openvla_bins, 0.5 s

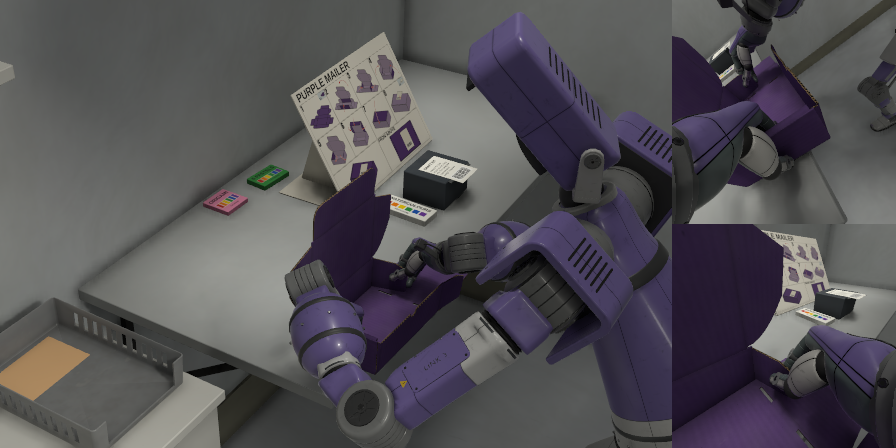R 126 109 2113, -56 65 52, 3 -61 79, 0, tips 26 44 122, 19 55 126, 4 51 124, -12 45 120. L 16 238 1923, -4 88 48, -53 39 -76, 4, tips 15 -39 123, 21 -57 124, 4 -58 123, -12 -60 120. Base. Camera 1273, 0 -84 -54

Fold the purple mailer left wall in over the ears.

128 128 128 128 128 128 0 128 128 128 128 128 128 128 128 128 128 128 128 128 135 133 127 128 128 0 128 128 128 128 128 128 128 129 127 128 128 128 128 128 128
